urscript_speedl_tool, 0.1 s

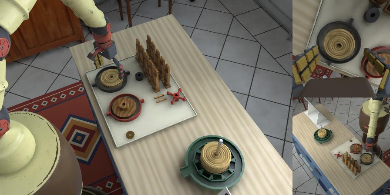R -222 1083 947, 1 100 -1, 80 -1 -60, 122. Base. Camera 1163, -4 81 59, 100 5 0

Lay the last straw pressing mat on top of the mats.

speedl(in_tool([0.004, -0.008, 0.033, 0.00, 0.00, 0.00]), a=5)
rq_move(19)
set_base([0.000, 0.000, 0.00])
